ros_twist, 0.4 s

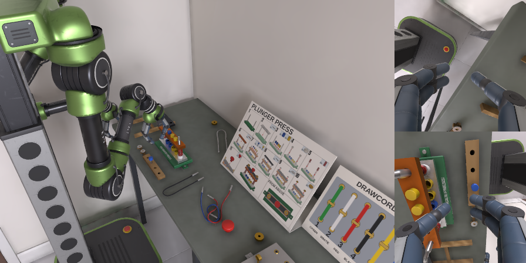R 328 -32 907, -1 0 -100, -100 0 1, 29, tips 0 -24 146, 12 23 147, -12 22 147. L 217 249 810, 0 0 -100, 91 41 0, 33, tips 0 26 146, 12 -25 146, -12 -25 146. Base. Camera -43 -1072 1679, 39 72 -57, 87 -50 -4

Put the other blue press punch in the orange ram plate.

right_twist: {linear: {x: -0.048, y: -0.006, z: -0.082}, angular: {x: 0.01, y: -0.04, z: 0.02}}
right_gripper: {position: 0.029}
right_thumb: {thumb_x: 0.000, thumb_y: 0.000, thumb_z: 0.000}
right_index: {index_x: 0.000, index_y: 0.000, index_z: 0.000}
right_middle: {middle_x: 0.000, middle_y: 0.000, middle_z: 0.000}
left_twist: {linear: {x: -0.001, y: -0.001, z: 0.000}, angular: {x: 0.00, y: 0.00, z: 0.00}}
left_gripper: {position: 0.033}
left_thumb: {thumb_x: 0.000, thumb_y: 0.000, thumb_z: 0.000}
left_index: {index_x: 0.000, index_y: 0.000, index_z: 0.000}
left_middle: {middle_x: 0.000, middle_y: 0.000, middle_z: 0.000}
cmd_vel: {linear: {x: 0.000, y: 0.000}, angular: {z: 0.000}}
